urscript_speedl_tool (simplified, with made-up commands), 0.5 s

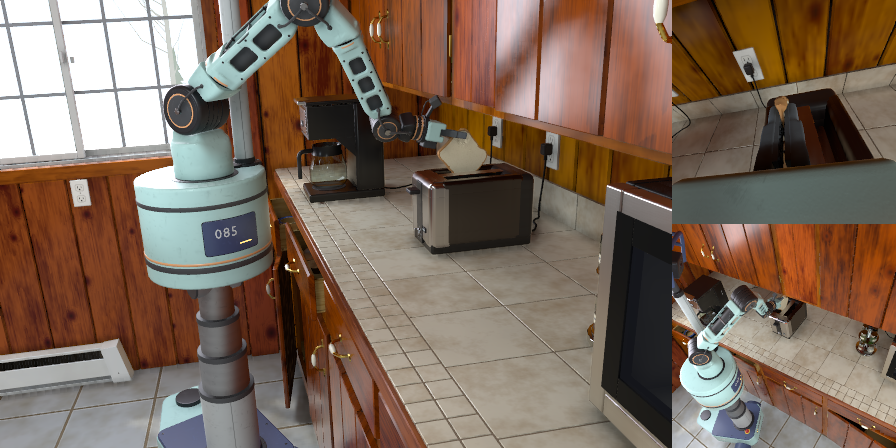R 335 267 1558, 96 23 16, 16 0 -99, 3. Camera 546, -2 30 95, 100 5 0

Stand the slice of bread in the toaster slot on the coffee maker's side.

speedl(in_tool([-0.076, -0.002, 0.045, 0.00, -0.65, 0.00]), a=5)
rq_move(243)
